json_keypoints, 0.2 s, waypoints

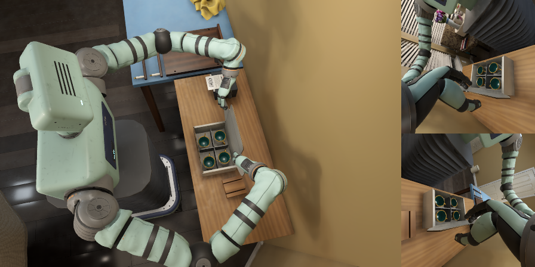R 521 -133 231, 24 22 -95, -62 79 2, 38, tips 13 14 104, 18 64 105, 3 64 105. L 521 128 231, 23 -22 -95, 62 78 -3, 38, tips 12 -14 104, 18 -64 106, 4 -65 105. Base. Camera 325 -317 1127, 7 34 -94, 98 -20 0
{"right": {"points": [492.2, -158.5, 344.8, 538.7, -155.4, 230.5, 502.8, -109.9, 231.8], "thumb": [12.9, 13.7, 104.2], "index": [18.1, 64.2, 104.9], "middle": [2.9, 64.4, 104.6]}, "left": {"points": [493.4, 153.7, 345.3, 539.1, 150.3, 230.7, 503.2, 105.4, 232.1], "thumb": [12.4, -14.3, 104.3], "index": [17.8, -64.2, 105.7], "middle": [3.6, -64.8, 105.4]}, "base": [0.0, 0.0, 0.000]}

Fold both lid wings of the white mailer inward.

{"right": {"points": [492.2, -159.3, 335.8, 538.7, -156.3, 221.4, 502.8, -110.6, 222.8], "thumb": [13.0, 13.5, 104.2], "middle": [3.0, 64.4, 104.6]}, "left": {"points": [494.3, 154.1, 335.7, 539.9, 150.9, 221.1, 504.0, 105.9, 222.5], "thumb": [12.6, -14.1, 104.4], "index": [17.8, -64.2, 105.6], "middle": [3.7, -64.3, 105.4]}}
